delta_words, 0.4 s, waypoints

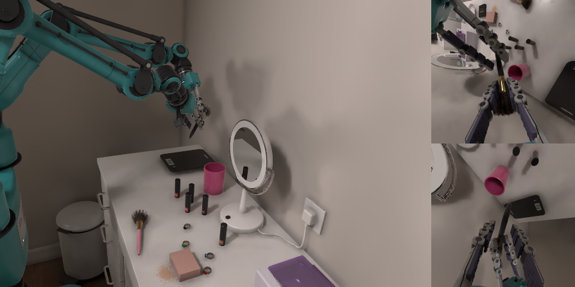R -46 419 1080, 30 75 59, -94 12 32, 38. L -31 409 1146, 39 77 -51, -68 61 41, 20. Camera 1457, 3 41 91, 100 -7 0

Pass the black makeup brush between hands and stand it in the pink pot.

R left 3 up 73 near 133 tipaway 0 open 1 L right 11 up 3 near 7 tipaway 6 cw 5 tipright 4 close 20
